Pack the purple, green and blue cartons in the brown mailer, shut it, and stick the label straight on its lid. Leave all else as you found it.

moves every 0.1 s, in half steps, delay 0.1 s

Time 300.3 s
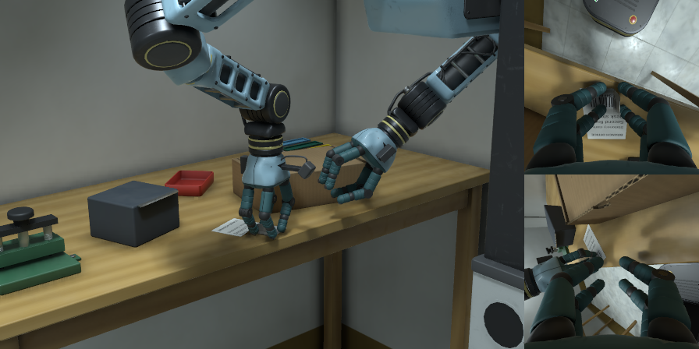C516 R530601577426564481562577515020t519482631i519518631m481518631r481482631e627515600 L499612558501600500449500414014t519515631i519485631m481485631r481515631e466519499

hold
L500498497
hold
hold
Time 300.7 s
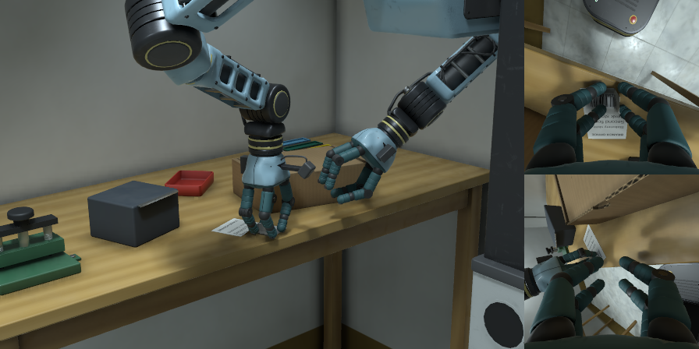C516 R530601577426564481562577515020t519482631i519518631m481518631r481482631e627515600 L499612558501600500449500414014t519515631i519485631m481485631r481515631e466519499

hold
L499500498
L497500500
L494500502
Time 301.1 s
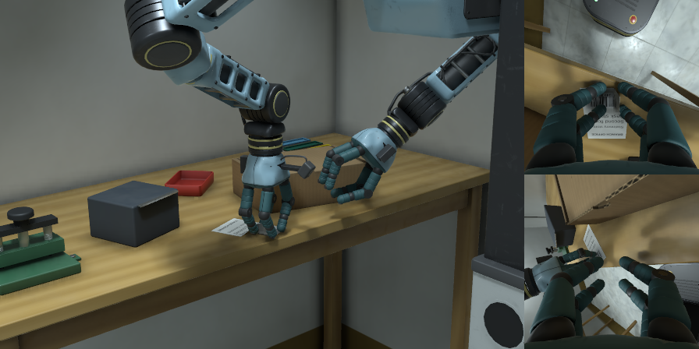C516 R530601577426564481562577515020t519482631i519518631m481518631r481482631e627515600 L499612558501600500449500414014t519515631i519485631m481485631r481515631e466519499

L494498502
L492498503
L492498503
L492500503
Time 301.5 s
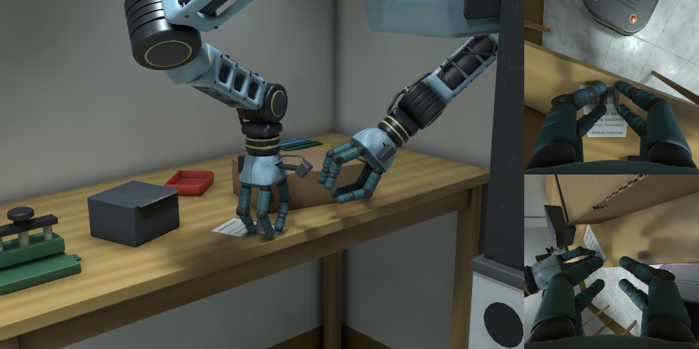C516 R530601577426564481562577515020t519482631i519518631m481518631r481482631e627515600 L498612558501600500449500414014t519515631i519485631m481485631r481515631e466519500

L494500502
L494500502
L493498500
L493498500
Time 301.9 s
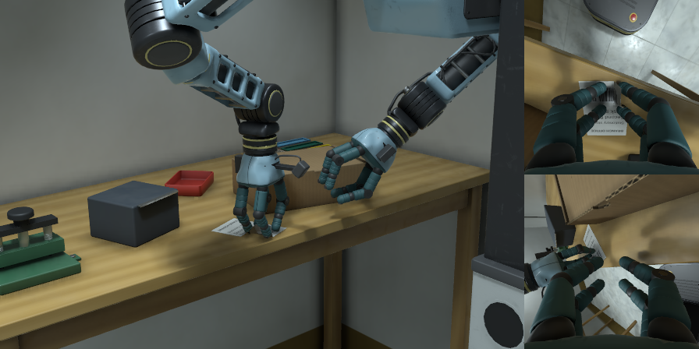C516 R530601577426564481562577515020t519482631i519518631m481518631r481482631e627515600 L497612559501600500449500414014t519516631i519485631m481485631r481515631e466519500

L493498500
hold
hold
hold
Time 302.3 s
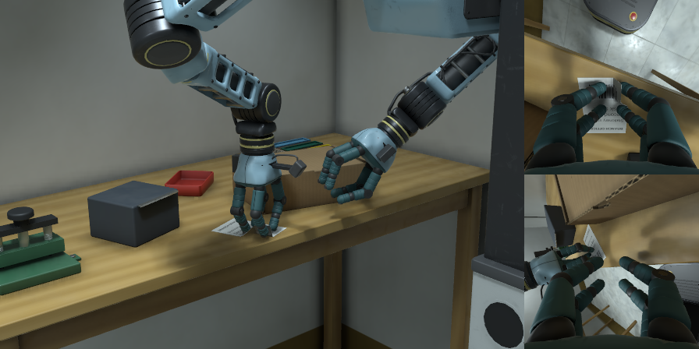C516 R530601577426564481562577515020t519482631i519518631m481518631r481482631e627515600 L495612560501600500449500414014t519516631i519485631m481485631r481515631e466519500

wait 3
L500500497
hold
hold
L499500496t500494499i500504500m500505500r500495500
L498500494
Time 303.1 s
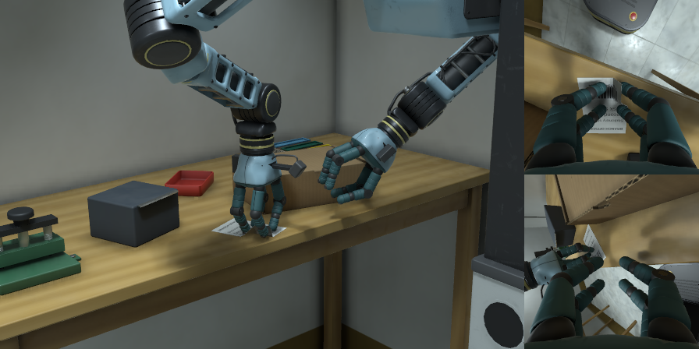C516 R530601577426564481562577515020t519482631i519518631m481518631r481482631e627515600 L495612560501600500449500414014t519516631i519485631m481485631r481515631e466519500

Lt500494500i500504500r500495500
Lt500496500i500504500m500505500r500495500
Lt500496500i500504500m500505500r500495500
Lt500495500i500504500m500505500r500495500
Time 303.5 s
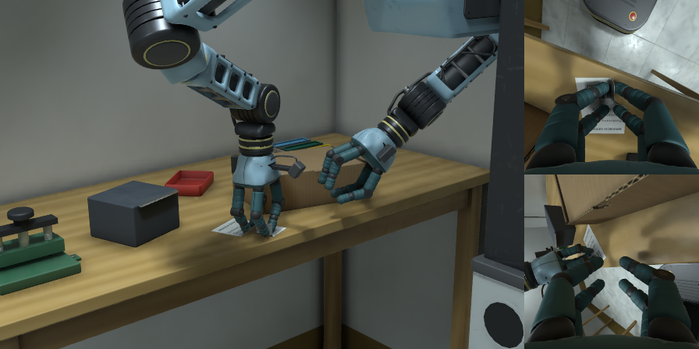C516 R530601577426564481562577515020t519482631i519518631m481518631r481482631e627515600 L495612559501600500449500414003t519509631i519490631m481490631r481510631e466519499

Li500504500m500504500r500496500
Lt500497499i500505498m500506498r500494498
Lt500488493i500519489m500519489r500481489
Lt500480487i500530480m500530479r500470479
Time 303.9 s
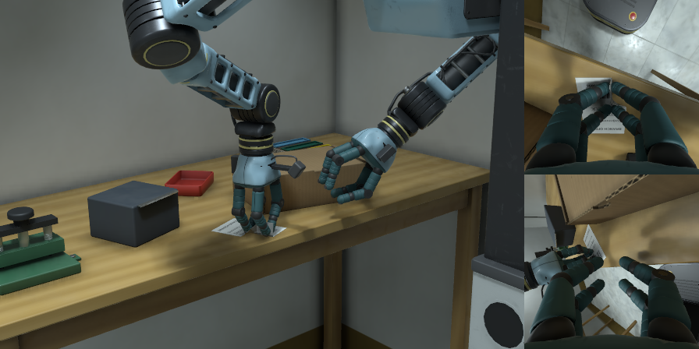C516 R530601577426564481562577515020t519482631i519518631m481518631r481482631e627515600 L495612559501600500449500414000t519506631i519492631m481493632r481506632e466519499

Lt500478485i500533476m500533475r500467475
Li500533476m500533475r500467475
hold
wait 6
L500496497
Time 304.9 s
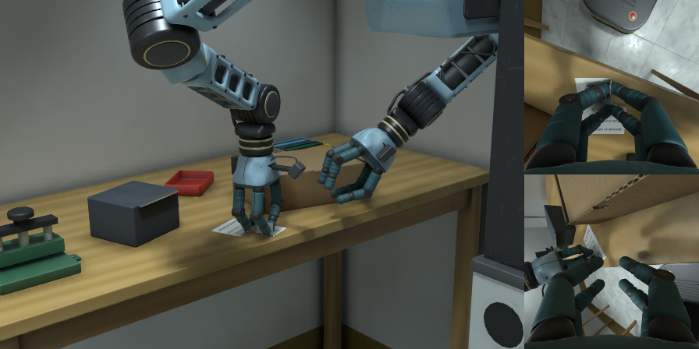C516 R530601577426564481562577515020t519482631i519518631m481518631r481482631e627515600 L495612559500600500449500414000t519504630i519494630m481495630r481505630e466519499

hold
hold
L500496500499500498500
L500494500496500495500e499494506
L500494500495500494500e500492510
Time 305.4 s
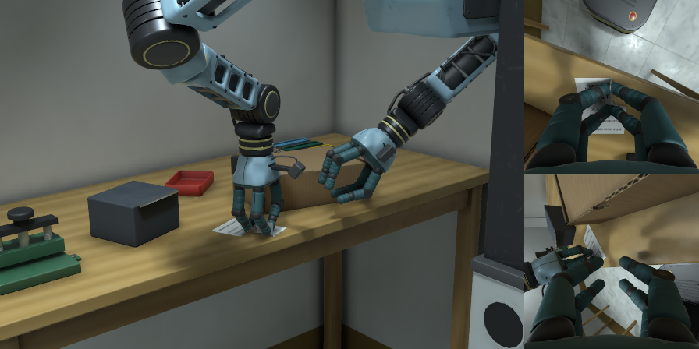C516 R530601577426564481562577515020t519482631i519518631m481518631r481482631e627515600 L495612559501600500449500414000t519504630i519494630m481495630r481505630e466519499

L500494500497500492500
L500494500497500492500
L499494498497500492500
L499494498495500494500
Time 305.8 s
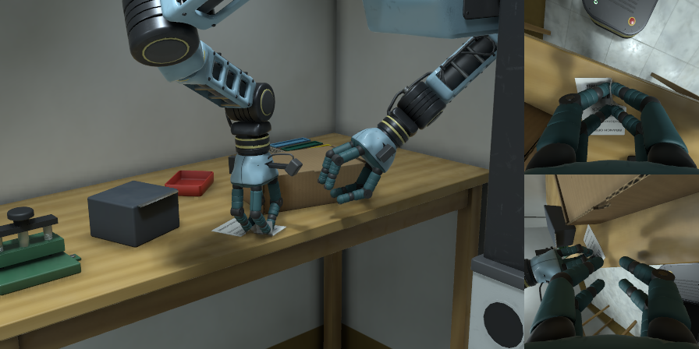C516 R530601577426564481562577515020t519482631i519518631m481518631r481482631e627515600 L495612559505600497449500414000t519504630i519494630m481495630r481505630e466518500

L499494498495500494500
L500494500495500494500
L500496500497500492500
hold
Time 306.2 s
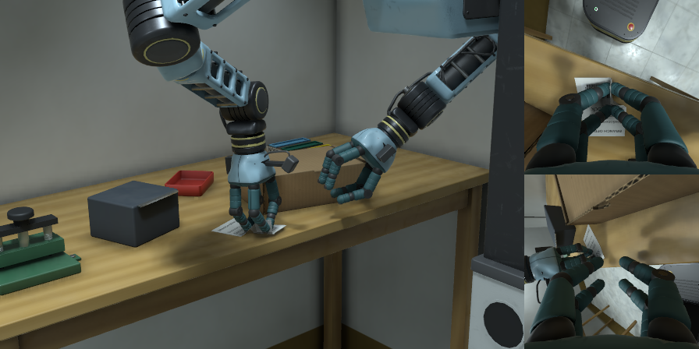C516 R530601577426564481562577515020t519482631i519518631m481518631r481482631e627515600 L495612559509599494449500414000t519504630i519494630m481495630r481505630e466518500

hold
hold
hold
hold
hold
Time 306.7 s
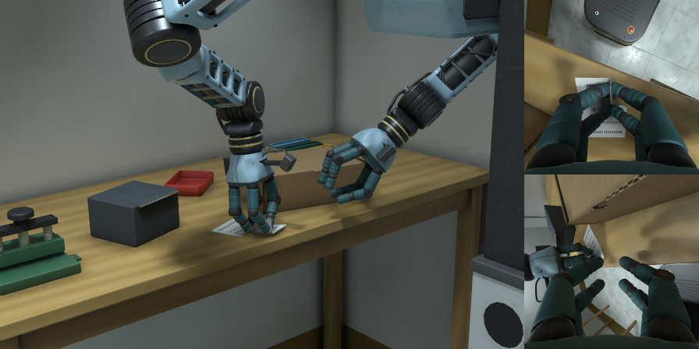C516 R530601577426564481562577515020t519482631i519518631m481518631r481482631e627515600 L495612559511599494448500414000t519504630i519494630m481495630r481505630e466518500

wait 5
L500494500
L500492500
L498490501501498502500
L497490500
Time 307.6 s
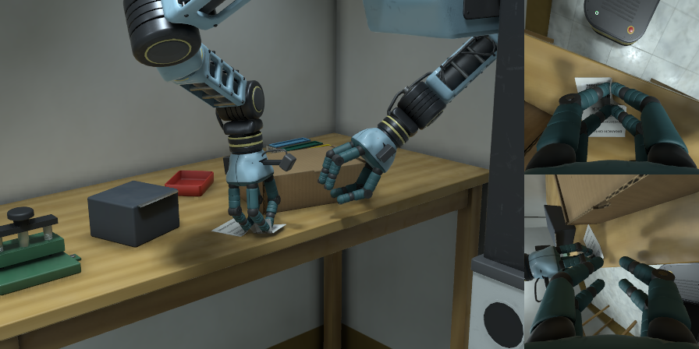C516 R530601577426564481562577515020t519482631i519518631m481518631r481482631e627515600 L494611559511599494448500414000t519504630i519494630m481495630r481505630e466518500

L497488500502500503500
L497488502
L497488502502500503500
L497490502
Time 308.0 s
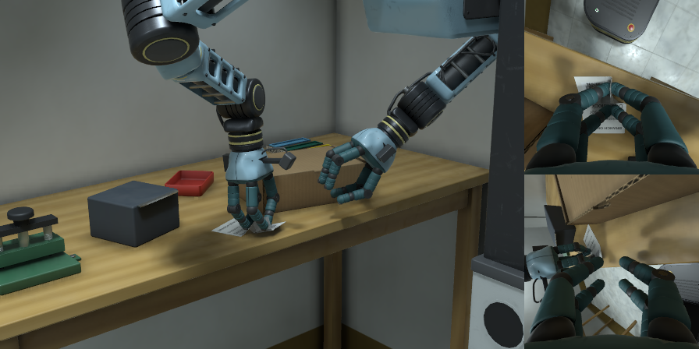C516 R530601577426564481562577515020t519482631i519518631m481518631r481482631e627515600 L494610560509599495449500414000t519504630i519494630m481495630r481505630e466518500

L496490501502500503500
L496490501502500503500t500479487i500533475
L496490501
L495490504501500504500
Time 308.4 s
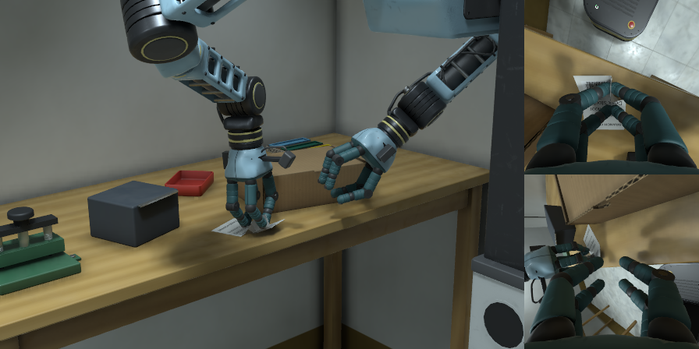C516 R530601577426564481562577515020t519482631i519518631m481518631r481482631e627515600 L493609560507600496449500414000t519504630i519494630m481495630r481505630e465517500

L495490504
L495490504502500503500
L494490502502498503500
L494490502
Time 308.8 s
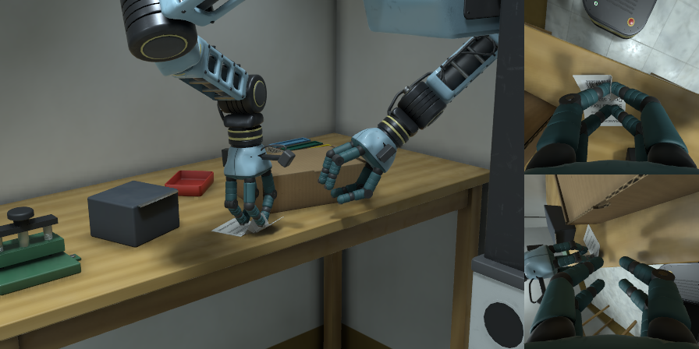C516 R530601577426564481562577516020t519482631i519518631m481518631r481482631e627515600 L492609561505600497448500414000t519504630i519494630m481495630r481505630e465517500

L494490502502500503500
L494492502502500503500
L495492504
L497492502
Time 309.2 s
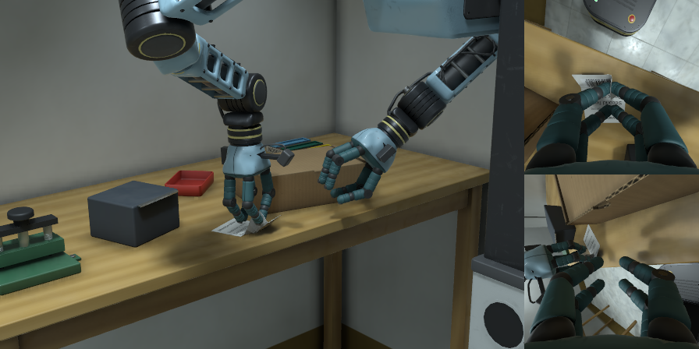C516 R530601577426564481562577515020t519482631i519518631m481518631r481482631e627515600 L491608561504600498449500414000t519504630i519494630m481495630r481505630e465516500

L497492502
hold
hold
L498492501
